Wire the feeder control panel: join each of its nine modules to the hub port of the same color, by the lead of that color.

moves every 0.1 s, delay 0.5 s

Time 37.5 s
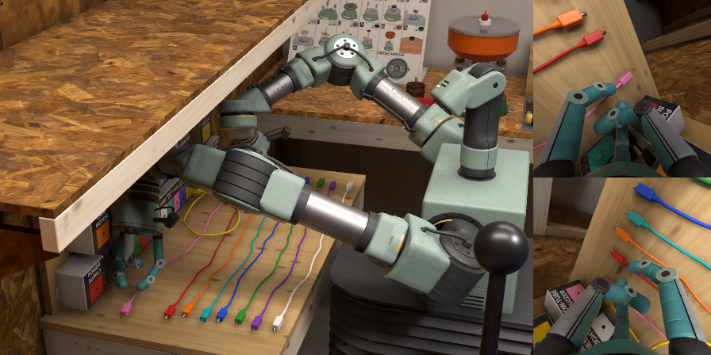C526 R495701689516581556477558422028t500528602i517510647m483510647e544634690 L437702570486581443480441421029t500472602i517491647m483490647e493643551

hold
hold
Li500497500
Li500496501m500497501
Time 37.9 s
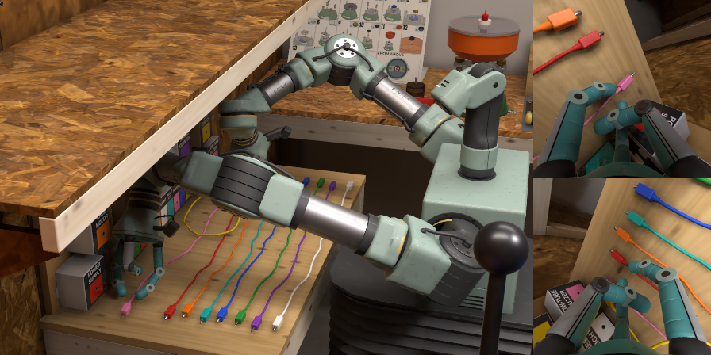C526 R495701688516581556477558422028t500528602i517510647m483510647e544634690 L437706566485581443479441422029t500472602i517491647m483490647e492645546

Li500494501m500496502
Li500493501m499495502
Li485505495m514506495
Li484507493m517508491
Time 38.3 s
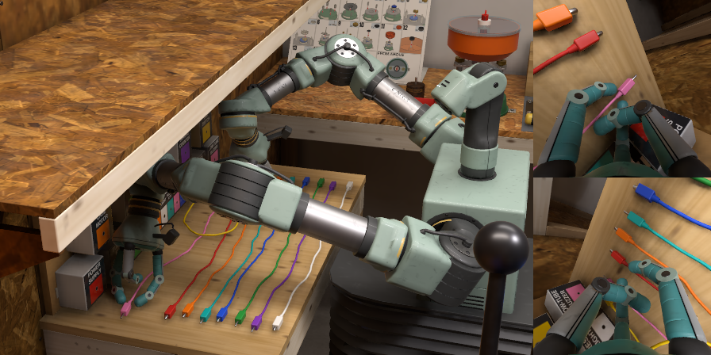C526 R495701689516581556477558422029t500528602i517510647m483510647e544634690 L437707565484581443479441422027t500472602i517492646m484492646e491645546

hold
Li492502496
Li493500497m508501496
hold
Lt500500498
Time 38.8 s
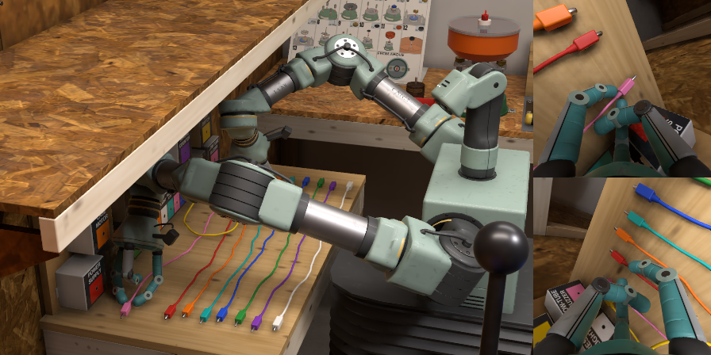C526 R495701689516581556477558422028t500528602i517510647m483510647e544634690 L437708565485581443479441422016t500472602i508494644m492495644e491646546

hold
hold
hold
R501498501500498500500 L503493500500502500500
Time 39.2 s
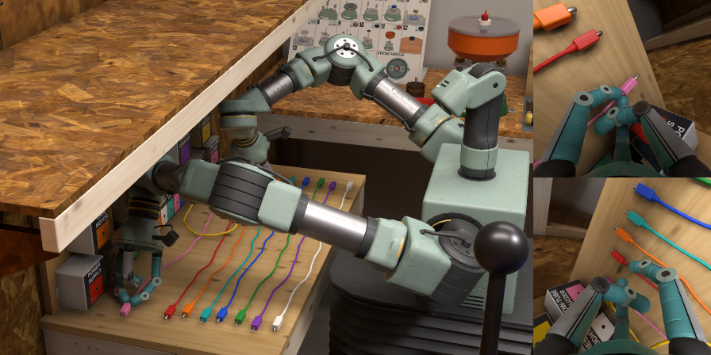C526 R495701688516581556477558422028t500528602i517510647m483510647e544634690 L437708565485581443479441422014t500472602i508496643m493497642e491646546

R502497502500496500500 L506486500500504500500
R503496504501492500500 L512473502501510500500
R504494505501489500500 L519461504501515500500
R504493507500484500500 L528449508502523500500
R504491509500481500500 L536442511502529500500
R505491510500478500500 L539443520502534500500e524463473
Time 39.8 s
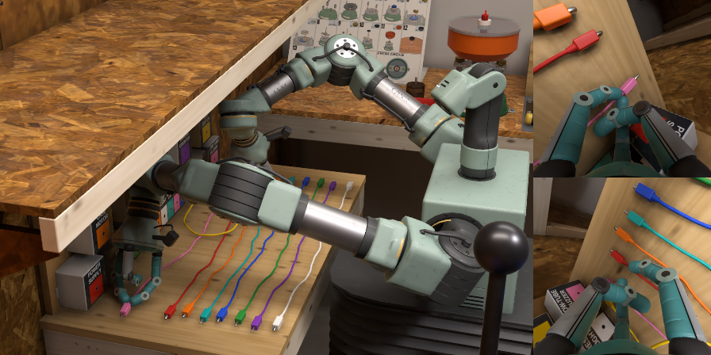C526 R495701689516581556478558422029t500528602i517510647m483510647e544634691 L437707565484581443479441422014t500472600i508495643m493497642e492644545

R505490511500477500500 L538448531502535500500
R505491511500477500500 L532460548501533500500
R504491512500477500500 L527472562501531499500
R504491512500477500500 L523483573501530499500
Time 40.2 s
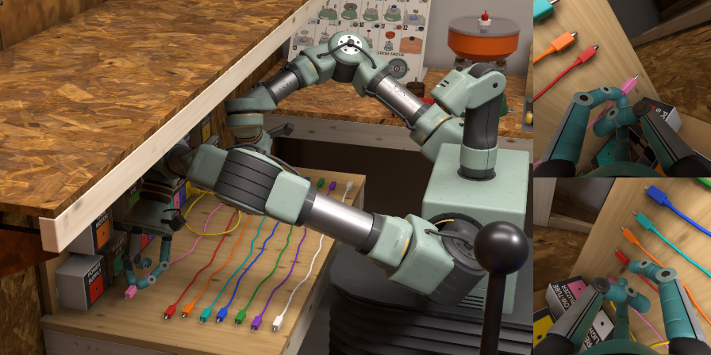C526 R495700691508581558489559420028t500528602i517510647m483510647e548632694 L443695567474582448465442426014t500472601i508495643m493497642e498633537

R505491512500477500500 L521492577502529499500
R505492511500477500500 L520501579502529500500
R505493511500477500500 L519509578502529500500
R505494512500477500500 L519516577502530500500
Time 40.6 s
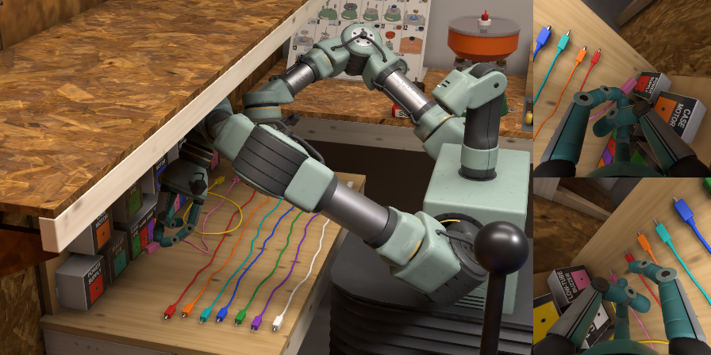C526 R496697694493581558510559420029t500528602i517510647m483510647e556630701 L454679578456582464439443444014t500472600i508495643m493497642e504623535

R505496513500477500500 L518522575503530499500
R506497513500477501500 L517528572503530499500
R505497513500477501500 L516534567503529500500
R505497512500477500500 L513539561502528500500
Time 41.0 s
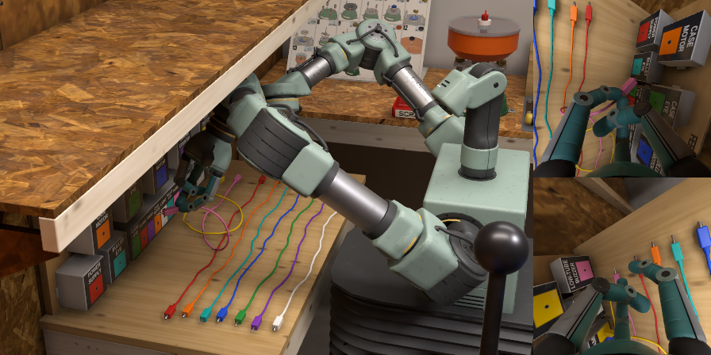C526 R497695698478581555530559425028t500528602i517510647m483510647e565630708 L460677604448583481424445467014t500472600i508495643m493497642e504624548

R505497512501478500500 L509539554502526500500
R505497510501480500500 L500533541502522500500
R504498509500483500500 L493526528502517500500
R503498506500487500500 L488516515502512500500
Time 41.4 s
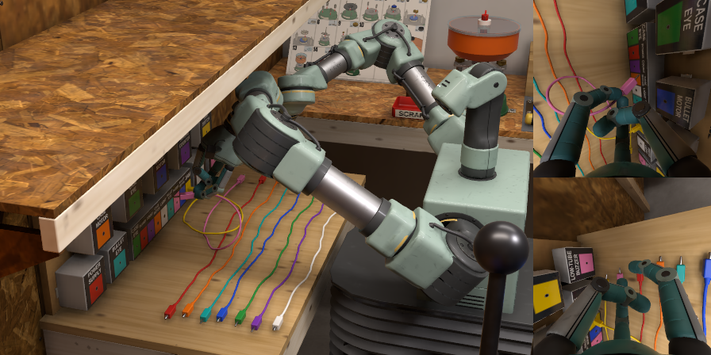C526 R498694702464581547549559435028t500528602i517510647m483510647e576634717 L466685630446584501416446493014t500472600i508495643m493497642e500631560

R502498504500491500500 L489510507501508500500
R502498502 L492504502
hold
hold
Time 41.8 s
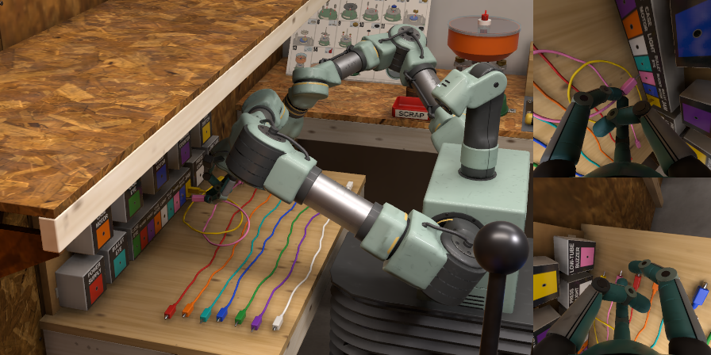C526 R499693706454581537563559450028t500528602i517510647m483510647e585639723 L468697648448584517417446516014t500472600i508495643m493497642e497642568

L500499498501500500500
hold
hold
hold
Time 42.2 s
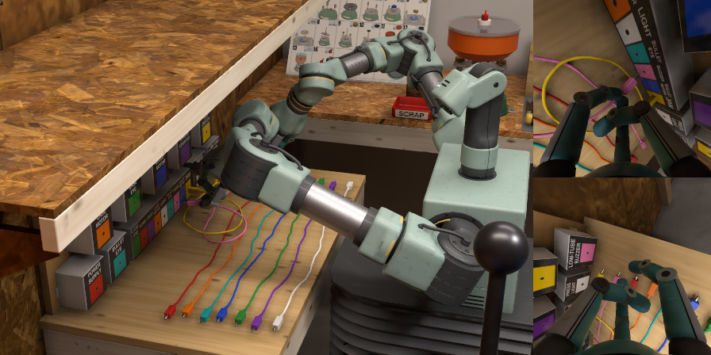C526 R499693708451581532568559456028t500528602i517510647m483510647e589641725 L465701651450584523419446523014t500472601i508495643m493497642e495645567

hold
hold
R500498498
hold
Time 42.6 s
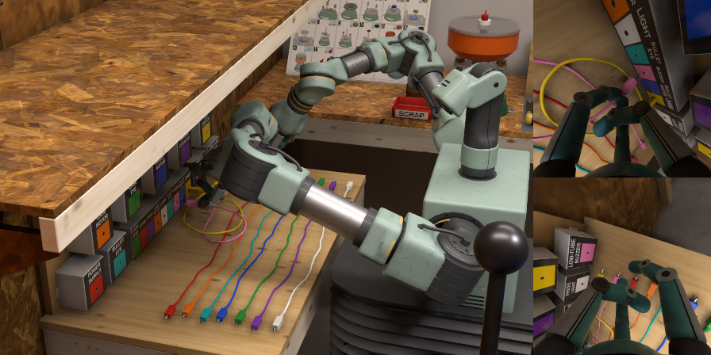C526 R500693708450581532568559456029t500528602i517510647m483510647e589641725 L465701651450584523419446523014t500472600i508495643m493497642e495646567

hold
hold
hold
hold
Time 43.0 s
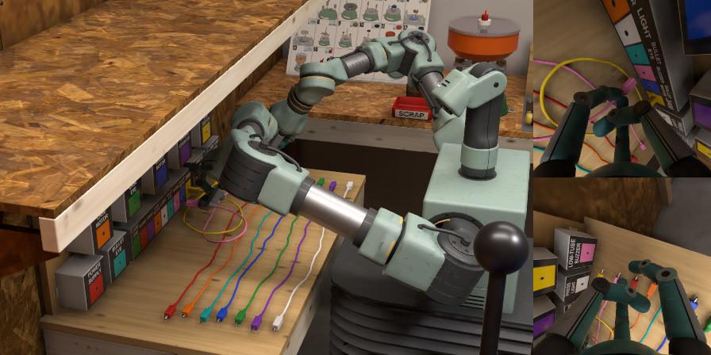C526 R500693708451581532568559456028t500528602i517510647m483510647e589641725 L465701651450584523419446523014t500472600i508495643m493497642e495646567

hold
L497499503
L494500507
L493501509
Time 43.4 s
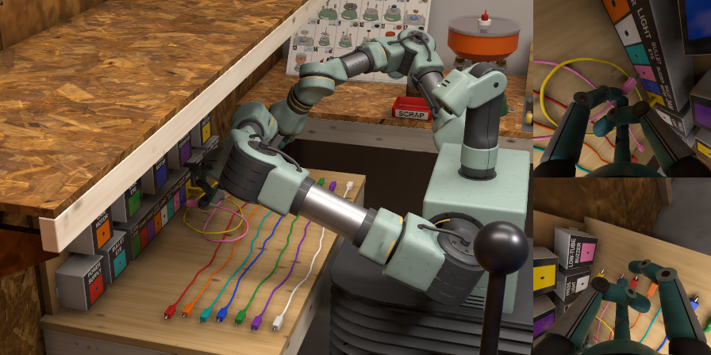C526 R499693708451581532568559456029t500528602i517510647m483510647e588641725 L465701651450584523419446523014t500472600i508495643m493497642e495646567

L495503507
L498503504
L499503502
L498501501
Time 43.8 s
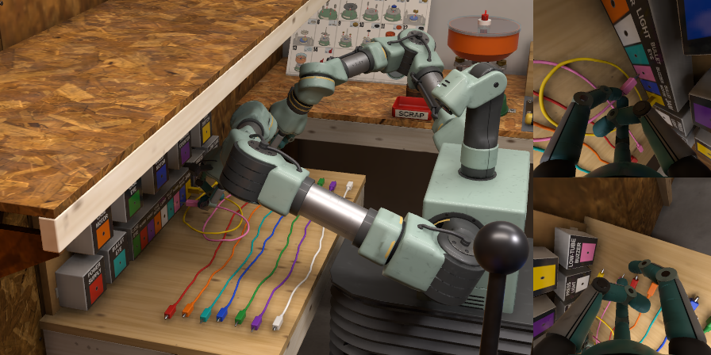C526 R499693708451581532568559456028t500528602i517510647m483510647e588641725 L464701652450584523419446523014t500472600i508495643m493497642e495646568

L497500501
L496498499
L496497498
L496496496
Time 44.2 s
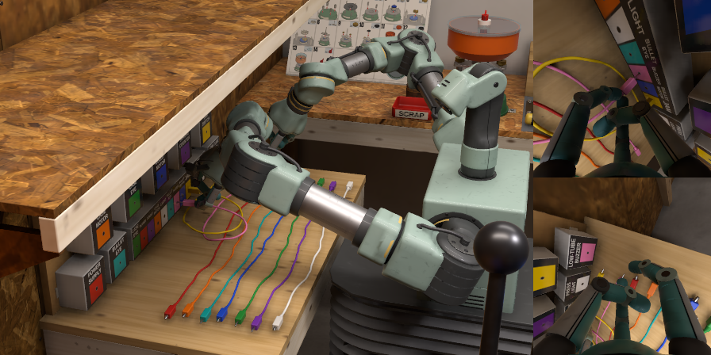C526 R499693708451581532568559456028t500528602i517510647m483510647e588641725 L462703654451584523419446523014t500472601i508495643m493497642e495648570

L496496495
hold
hold
hold
